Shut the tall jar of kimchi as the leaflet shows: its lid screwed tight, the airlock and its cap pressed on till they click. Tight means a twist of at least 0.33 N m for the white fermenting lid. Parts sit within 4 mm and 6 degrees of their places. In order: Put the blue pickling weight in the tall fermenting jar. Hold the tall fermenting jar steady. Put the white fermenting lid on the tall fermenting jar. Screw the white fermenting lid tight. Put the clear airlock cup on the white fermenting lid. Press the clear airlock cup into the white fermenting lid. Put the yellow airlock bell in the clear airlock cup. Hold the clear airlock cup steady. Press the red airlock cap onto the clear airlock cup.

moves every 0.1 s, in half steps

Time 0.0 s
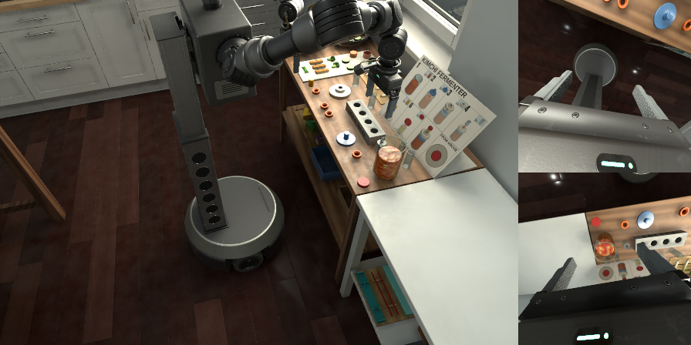C548 R584692487500600500469500595110e537601450 L518701568500600500531500405110e512600623

hold
B500500498
B500500493
B500500486
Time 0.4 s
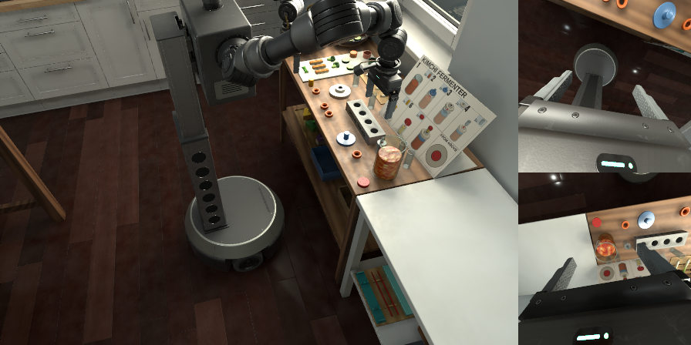C548 R583692485500600500470500595110e536601449 L518701568500600500530500405110e512600622

B500500478
R500500497 B500500471
R498500496 B500500464
B500500458
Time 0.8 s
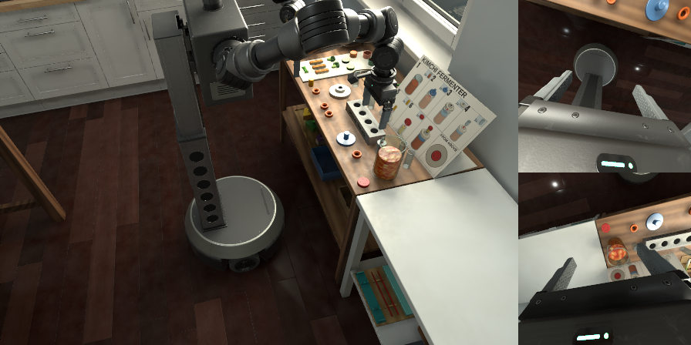C548 R576692472500600500479500598110e528601442 L519701560500600500522500402110e518600616

B500500452
L498500499 B500500446
B500500440
R498500499 B500500435
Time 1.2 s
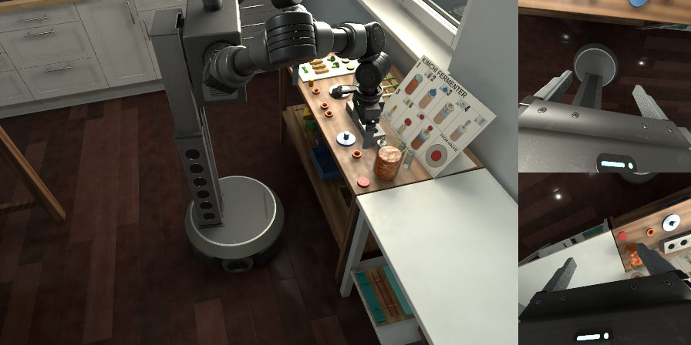C548 R561692452500600500495500600110e510601430 L519701548500600500506500400110e526600604

B500500430
R497500498 B500500427
B500500423
B500500419
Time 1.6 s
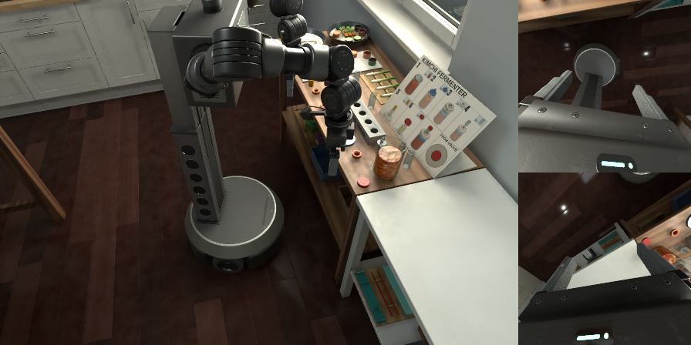C548 R536692427500600500516500599110e482601418 L516701530500600500484500401110e535600584

B500500417
B500500414
B500500413
B500500413
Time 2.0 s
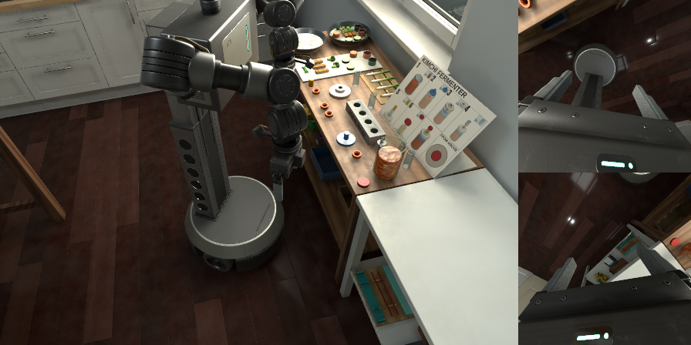C548 R502692407500600500540500592110e447601412 L508701512500600500460500408110e540600560

B500500413
B500500411
B500500414
B500500415
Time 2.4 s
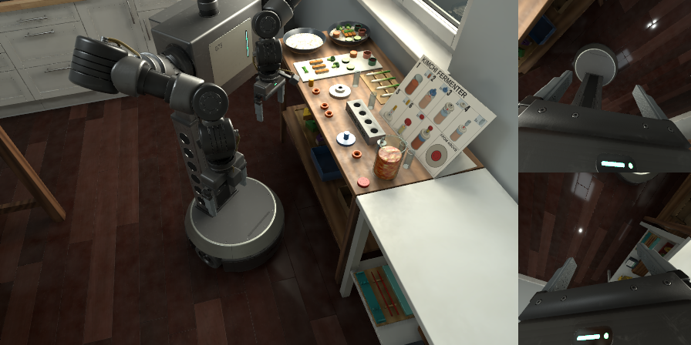C548 R463692397500600500562500578110e411601415 L496701496500600500438500421110e538600534

B500500417
B500500419
B500500423
B500500427
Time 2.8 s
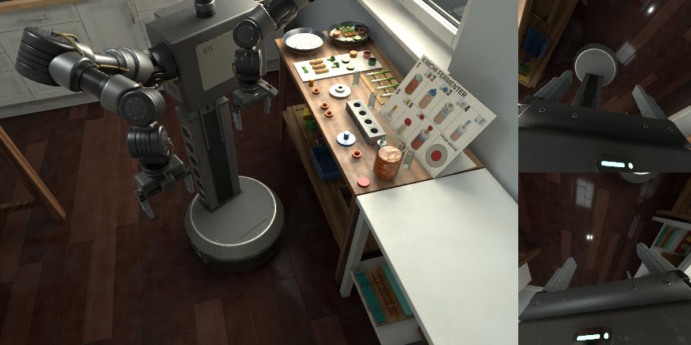C548 R426692395500600500578500562110e379601425 L481701485500600500422500438110e531600512

B500500431
R502498501 B500500435
B500500442
B500500448
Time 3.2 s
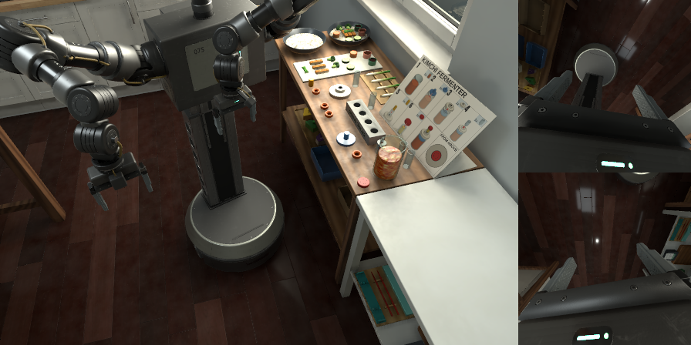C548 R398692401500600500588500547110e356601439 L468701479500600500412500453110e522600495

B500500453
R503500500 B500500459
R503500500 B500500465
B500500472
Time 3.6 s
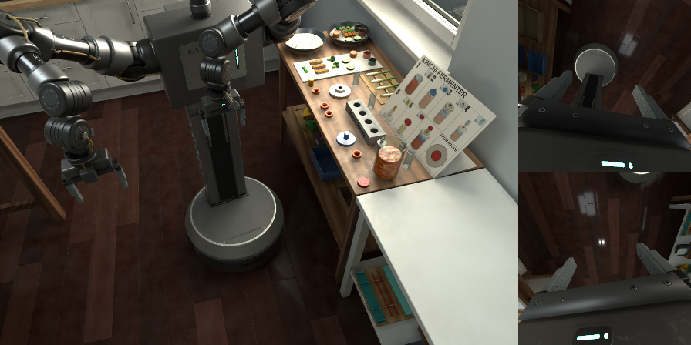C548 R381692406500600500593500536110e343601450 L459701476500600500407500464110e514600486

B500500479
R504498501 B500500487
L504500501 B500500494
B504500499
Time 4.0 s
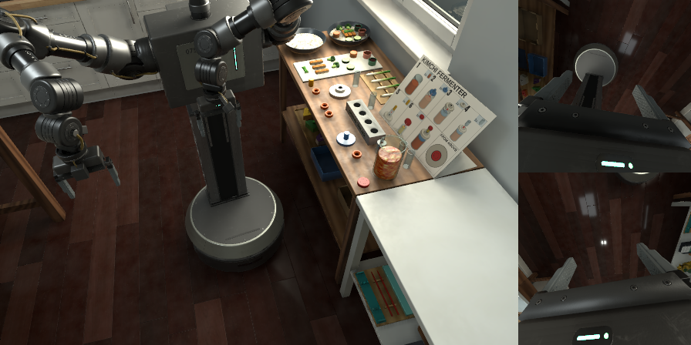C548 R376692408500600500594500533110e339601455 L457701476500600500406500467110e511600483

R503500500 B512500500
B522500500
B532500500
L501502491 B541500501
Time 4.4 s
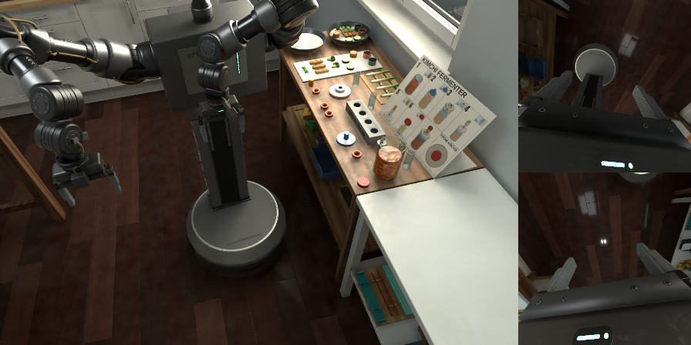C548 R380692399500600500594500533110e341601447 L460701467500600500406500467110e514600475

B550500501
B557500501
B562500501
B567500501
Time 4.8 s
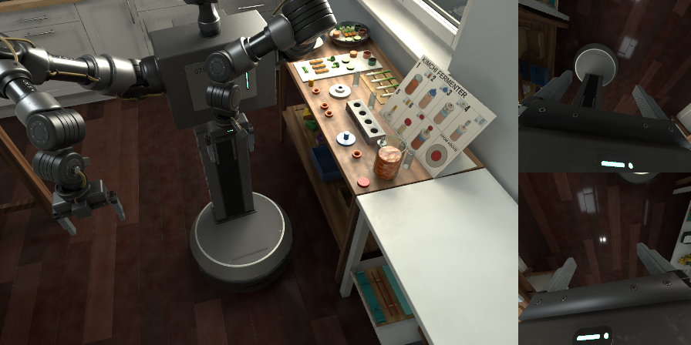C548 R388692376500600500594500533110e349601425 L468701443500600500406500467110e521600453

B570500500
B571500500
B570500500
B569500501
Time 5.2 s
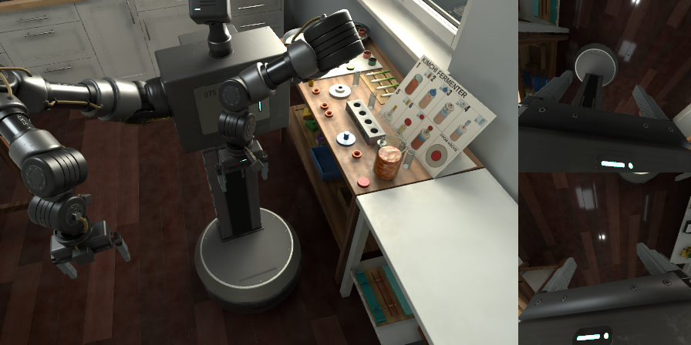C548 R398692347500600500594500533110e359601397 L478702415500600500406500467110e531600425

B565500501
B561500500
B555500500
B547500500
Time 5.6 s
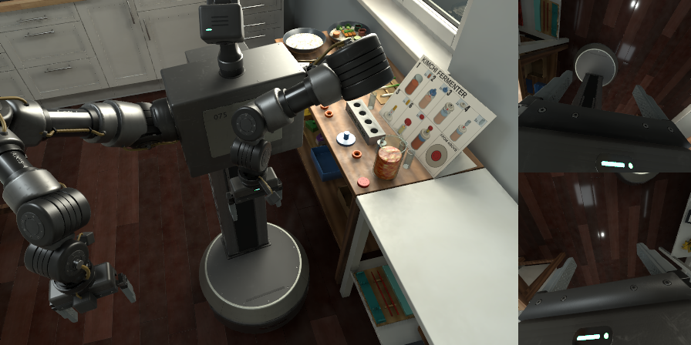C548 R407692323500600500594500533110e368601372 L487702391500600500406500467110e540600401

B538500501
B529500500
B519500500
B509500500
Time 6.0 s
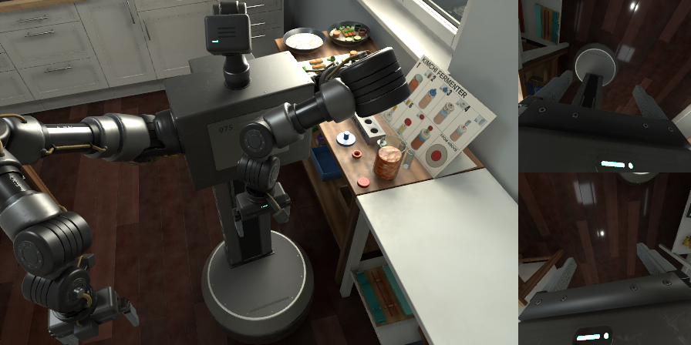C548 R411692313500600500594500533110e372601360 L491702381500600500406500467110e544600389

B502500503
B500500508
B500500516
B500500524
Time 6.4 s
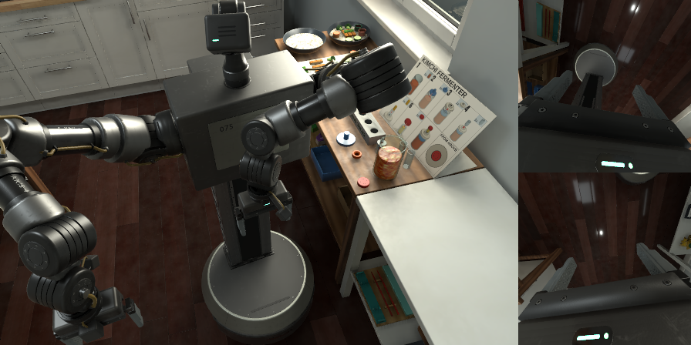C548 R414692312500600500593500536110e375601357 L492701382500600500407500464110e546600390

R505500496 B500500532
B500500539
B500500545
L502498504 B500500551
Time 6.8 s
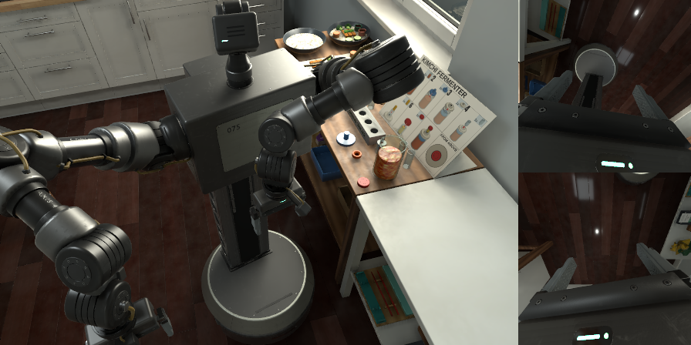C548 R433692305500600500588500547110e386601347 L502701384500600500412500453110e553600398

R502500501 B500500557
B500500562
B500500568
B500500573
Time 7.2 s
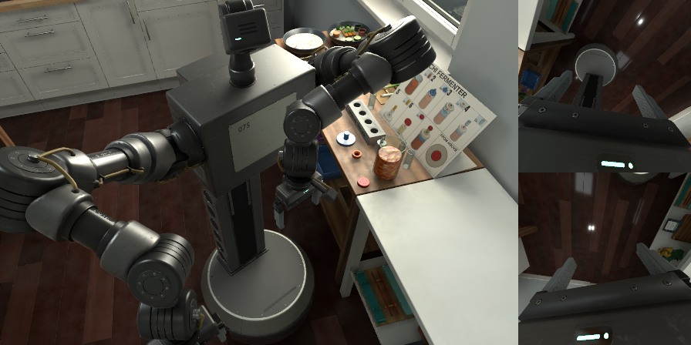C548 R462692300500600500578500563110e408601333 L515701391500600500422500437110e563600413

R503498502 B500500577
B500500579
B500500582
B500500586
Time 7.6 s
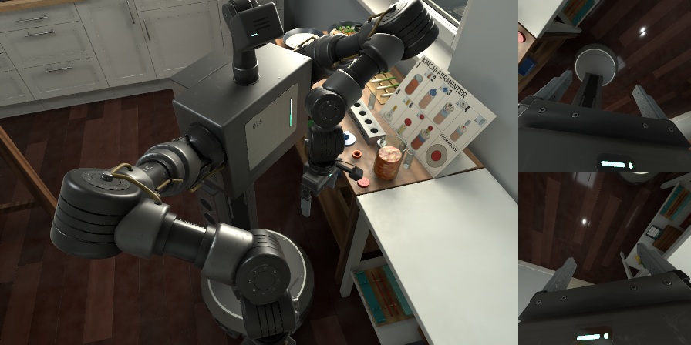C548 R499692302500600500561500579110e438600322 L530701403500600500439500421110e571600435

B500500587
B500500587
B500500587
B500500587
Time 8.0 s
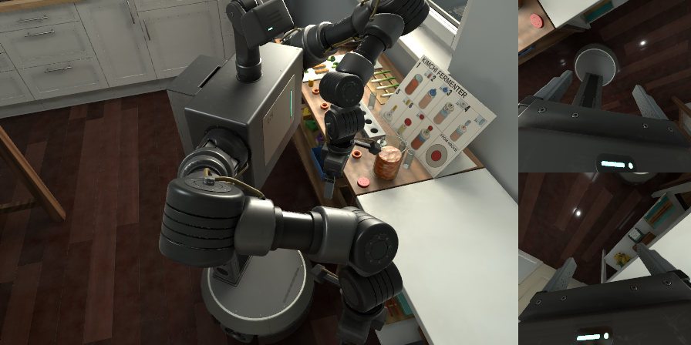C548 R538692314500600500539500592110e474600317 L542701419500600500461500408110e573600461

B500500585
B500500585
B500500582
B500500580
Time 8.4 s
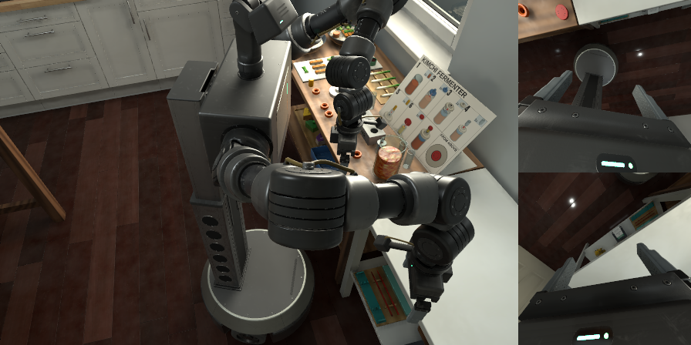C548 R571692334500600500516500599110e509600322 L550701437500600500484500401110e570600485

B500500575
B500500571
B500500566
B500500561
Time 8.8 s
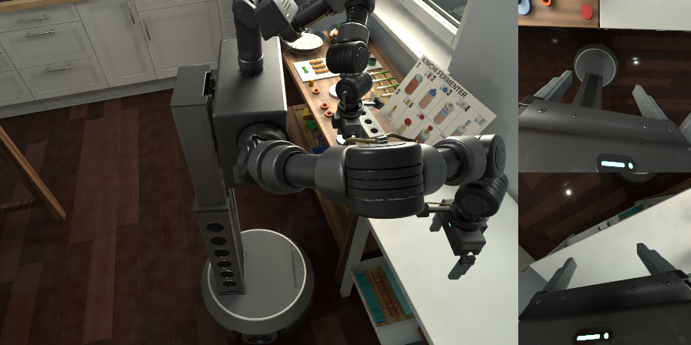C548 R594692357500600500495500600110e537600332 L552701453500600500505500400110e562600504

R498500499 B500500556
R498500499 B500500549
B500500543
B500500535
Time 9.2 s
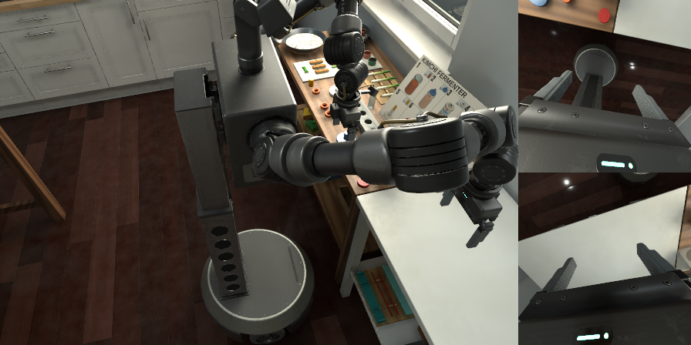C548 R607692374500600500482500598110e554601343 L552701464500600500518500402110e554600517

B500500529
R498500496 L500500497 B500500522
B500500514
B500500506
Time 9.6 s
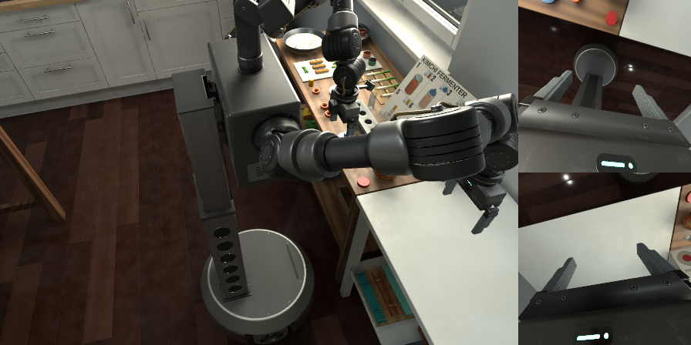C548 R612692382500600500476500597110e562601348 L552701468500600500524500403110e550600522

hold
hold
hold
hold
hold
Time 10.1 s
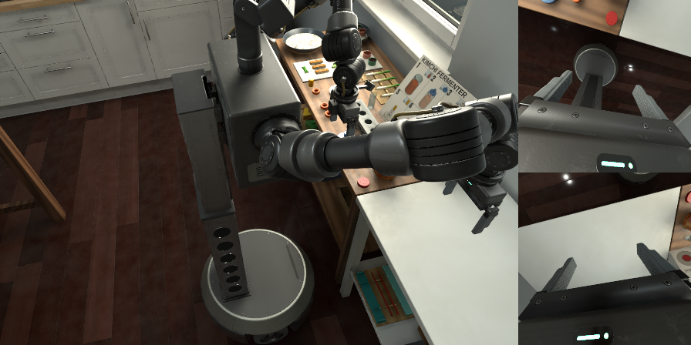C548 R612692382500600500476500597110e562601348 L552701468500600500524500403110e550600523

hold
R499498494503498500500
R501498488503496500500
R500496483506494499500
R500496476508492499500e482504477
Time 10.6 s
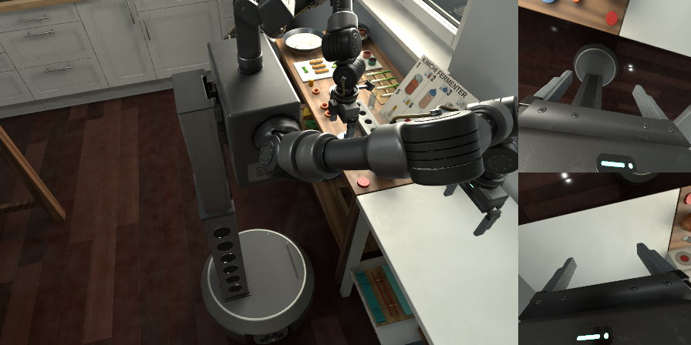C548 R612692380500600502474498596110e561601346 L552701468500600500524500403110e550600522

R499496470511488498500e473506469
R500496466512486496500e469508464
R498498462515482493500e464514457
R498500457517480493500e460518452
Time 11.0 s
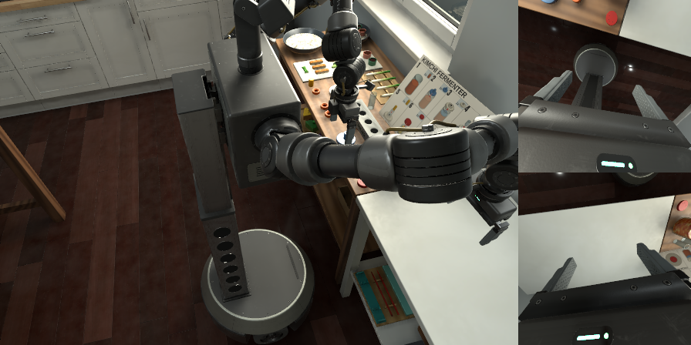C548 R612691373502599511464490593110e555603339 L552701468500600500524500403110e550600522

R495502455520476489500e458526448
R495506455523474489500e455532446
R495512455523470485500e453540445
R494516457526468481500e453548445
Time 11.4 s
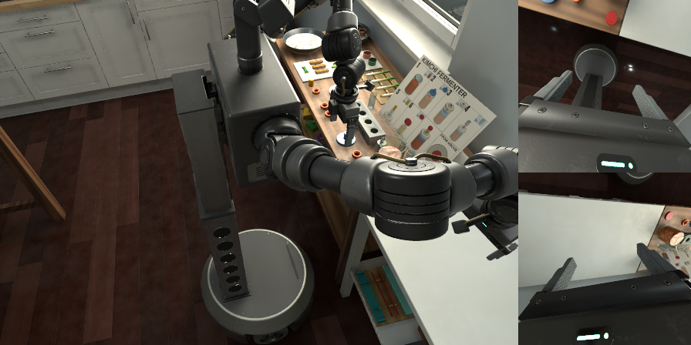C548 R611692363506596528446480582110e546610328 L552701468500600500524500403110e550600523

R493522461526464477500e453554445
R493530468528460474500
R495536477529458469500
R495542487528456464500
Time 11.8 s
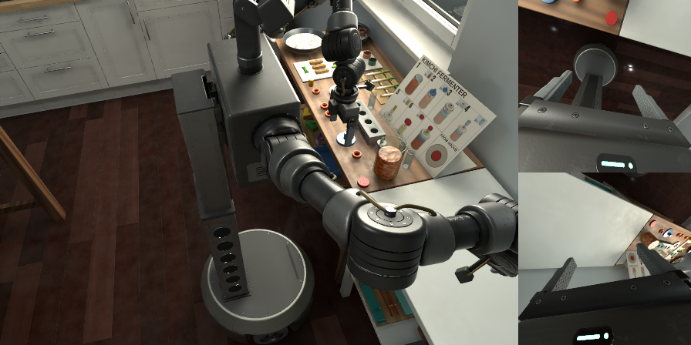C548 R610698357513586549423478559110e537623317 L552701468500600500524500403110e550600523

R500548497527454458500
R502554511529452452500
R506556526530450448500e491602474
R511556540528450444500e504606483
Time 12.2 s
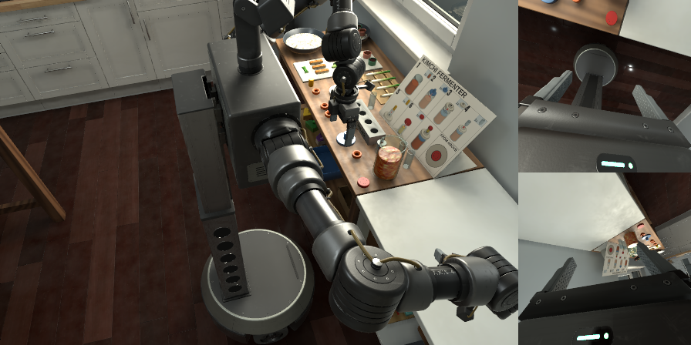C548 R610708358518568571404497527110e533642310 L552701468500600500524500403110e550600523

R515556555527450438500e515606496
R516554570526450432500e522604503
R519550584525452427500e534602511
R521542598524452424500e547594524
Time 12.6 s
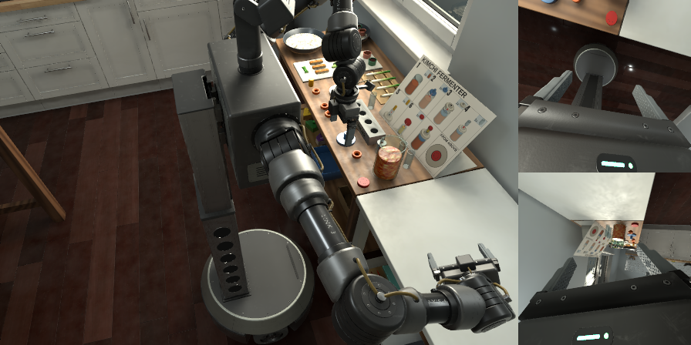C548 R613720371516545588408540496110e537664310 L552701468500600500524500403110e550600522

R523534609524454421500e557586533
R523526617522456420500e566576542
R518520623522458417500e569564549
R516512626520458416500e577554557
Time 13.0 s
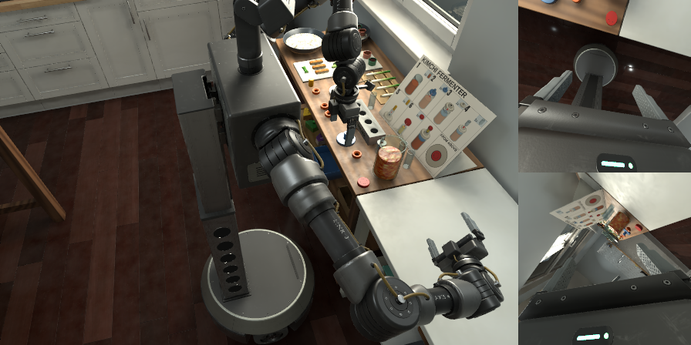C548 R617726395505523597449584483110e550680318 L552701468500600500524500403110e550600522

R513504627520460416500e580542564
R512498629521462415500e582530571
R507492625522464417500e581516572
R503488620521464419500
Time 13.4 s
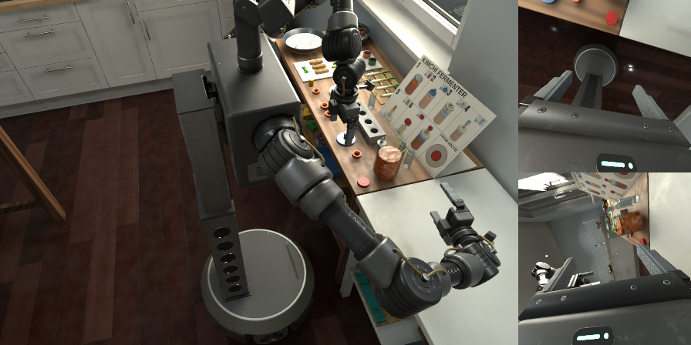C548 R620726421486510599509599491110e567686333 L552701468500600500524500403110e550600522

R502486612519466421500
R502484604519468421500
R501484596517470424500
R501484584515470427500
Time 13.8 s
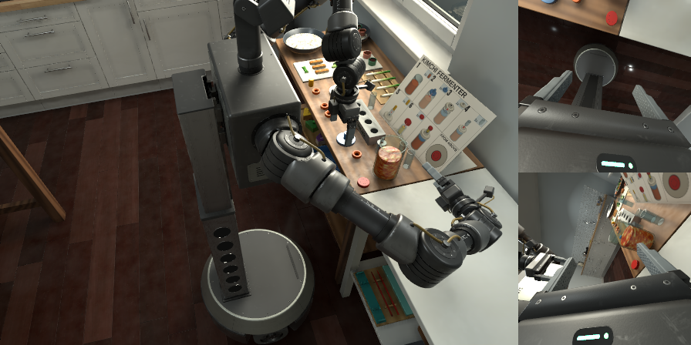C548 R620723442469509594560579512110e582684349 L552701468500600500524500403110e550600522

R502482577515470430500
R501482567515472434500
R501484557513474440500
R501484547511476446500
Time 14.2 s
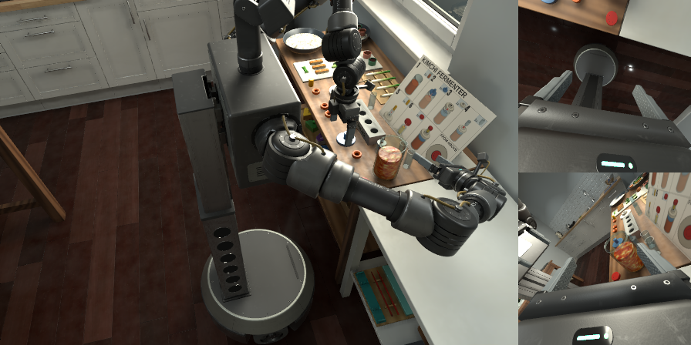C548 R620719457456517588584542534110e592676363 L552701468500600500524500403110e550600522

R501484540510476451500
R501486533508478457500
R502486528508480464500
R502490521505484472500
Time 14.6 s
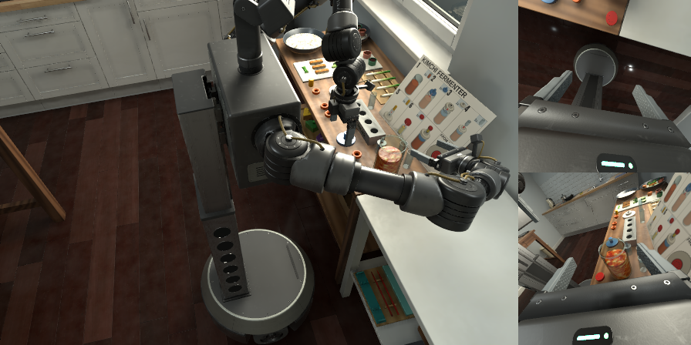C548 R621716464449526582586513549110e596668372 L552701468500600500524500403110e550600522

R501490516505488476500
R500492510504492483500
R501496506501496491500
R500498503501498496500
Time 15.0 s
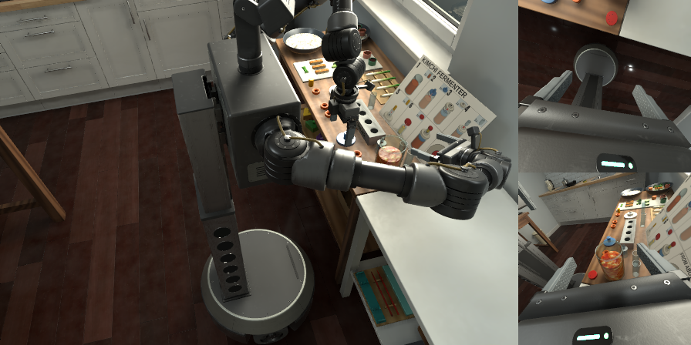C548 R621715466447531579583501555110e598664376 L552701468500600500524500403110e550600522

hold
hold
hold
R497522505 L504512518500492500500
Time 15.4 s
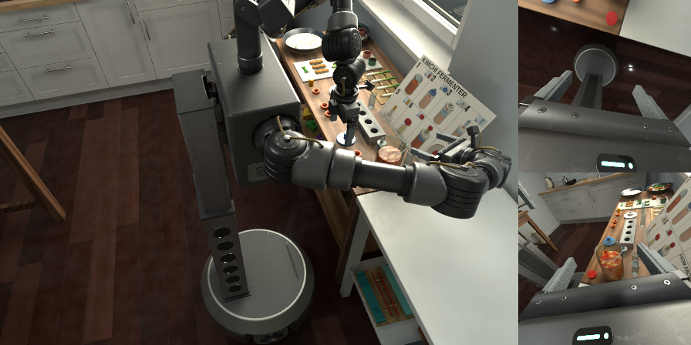C548 R621715466447531579583500555110e598664376 L552701468500600500524500403110e550600522

R492548511 L512526538500482500500
R488578521 L522542562500472500500
R486594527 L527552576500466500500
R482600529 L530558582500462500500
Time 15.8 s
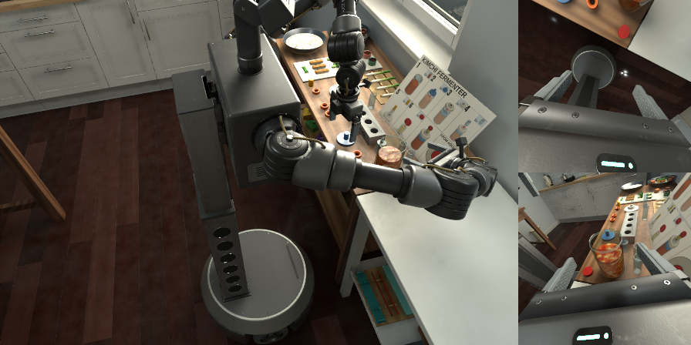C548 R618731470447531579583500555110e598673381 L557710481500600500544500410110e554606531

R483594524 L527556583500462500500
R484576518 L525556582500462500500
R490552515 L527556580500462500500e510542566
R494526508 L528558581501460498500
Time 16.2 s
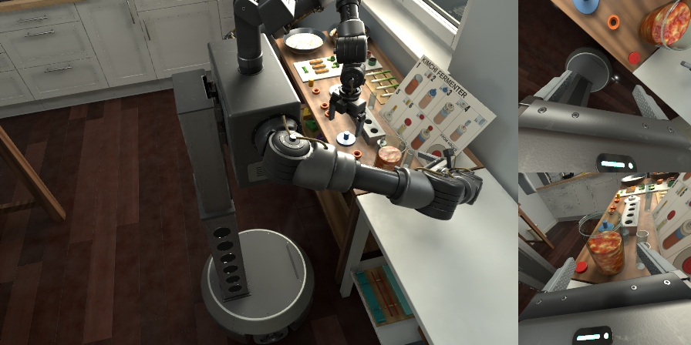C548 R616745474447531579583500556110e597683388 L562722497499600500566500425110e557615546

L529558584501460498500
R501500498 L527556583500462500500
L530556582500462500500
L528558581500462500500
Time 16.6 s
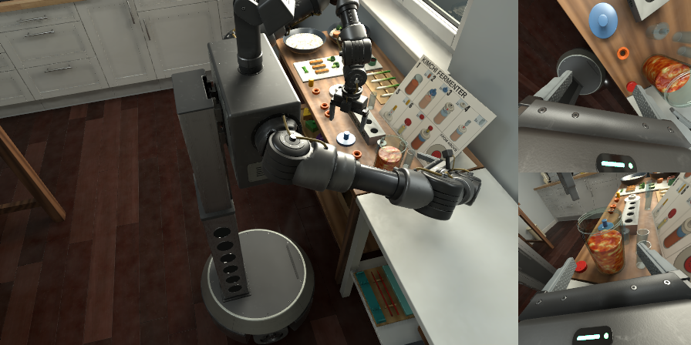C548 R616746474447531579583500555110e596684389 L568734514500600500584500446110e557625560

L528558581501462498500
L527562580501460498500e486568568
L526564575501462498500e483584569
L521570567500462500500e482590563
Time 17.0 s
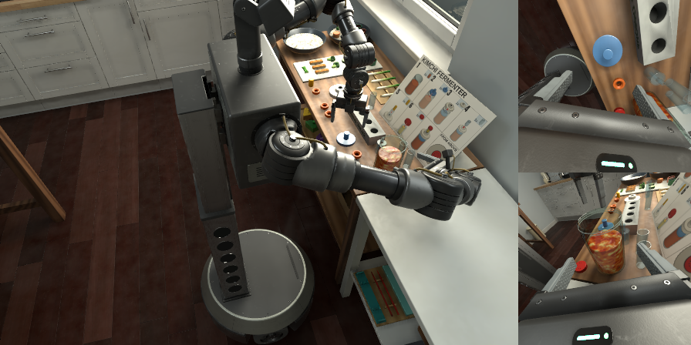C548 R616746474447531579583500555110e596684389 L573747530500600500596500471110e554639574

L520572555500466500460e486576544
L513564534500472500460
L505548513501480498460
L502524501501490498460
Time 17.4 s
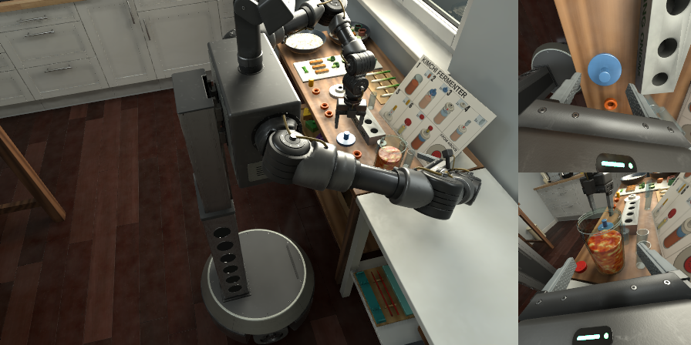C548 R616746474447531579583500555110e596684389 L575759536500600500599500489075e553652580

L500508497501496498473
hold
L498500499500500500500
hold
hold
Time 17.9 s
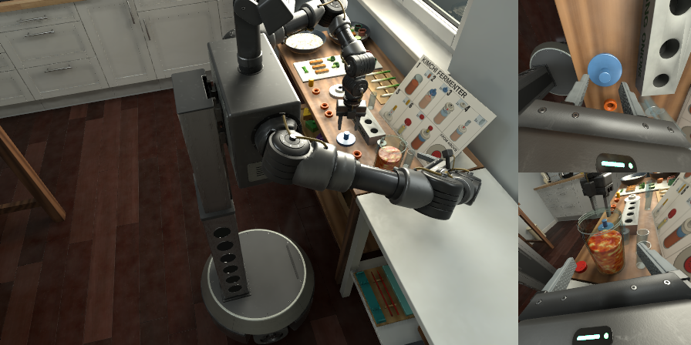C548 R616745474447531579583500555110e596684389 L575759536500600500599500490055e553653579

hold
L500514500
L502528501
Re502500501 L502540501e499540502
L500540500e495546507
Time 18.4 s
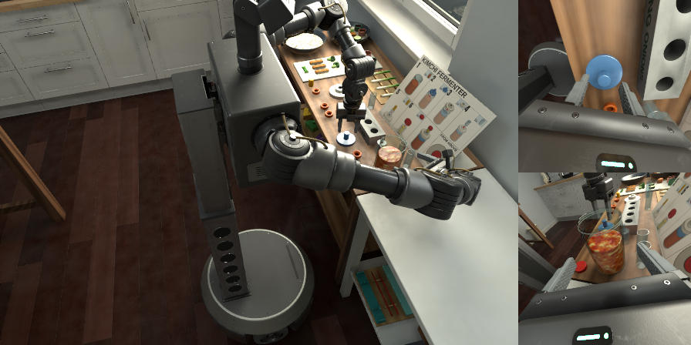C548 R616745474447531579583500555110e596684389 L576764536500600500599500489055e553657579

L499538502e495544504
Re499500502 L499528502
L500514500
hold
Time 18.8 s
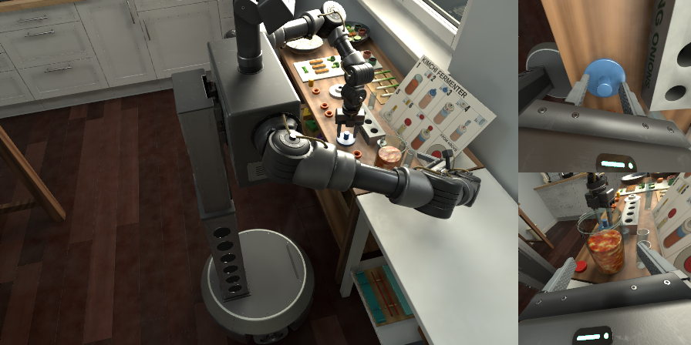C548 R615746474447531579583500555110e596684389 L575771536500600500599500490055e553664579

hold
L498500499500500500460
L498502499500500500460
L500500500500500500460
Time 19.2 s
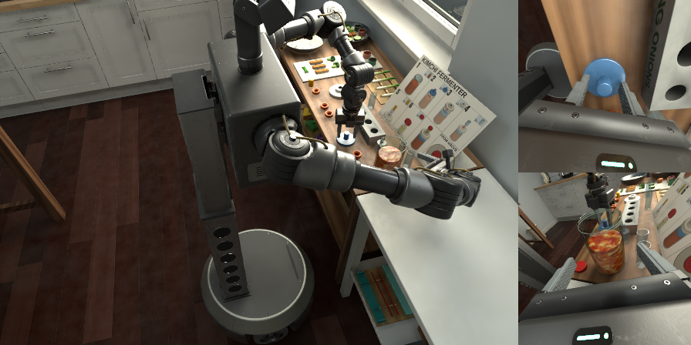C548 R616745474447531579583500555110e596684389 L575770536500600500599500490047e553664579

L500500500500500500466
hold
hold
L500496500
